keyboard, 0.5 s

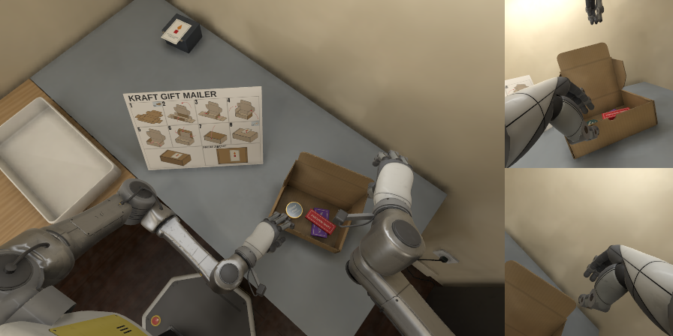R 275 657 230, 14 92 36, 35 -39 85, 36, tips 14 25 134, 25 77 135, 6 77 136, -11 78 131. L 87 918 138, 56 79 24, -36 50 -78, 34, tips 14 -25 134, 25 -75 135, 7 -76 135, -12 -76 132. Base. Camera 1026, -1 93 35, 100 2 0

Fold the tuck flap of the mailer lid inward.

R> a48 f35 w46 k1 e2 L> x1
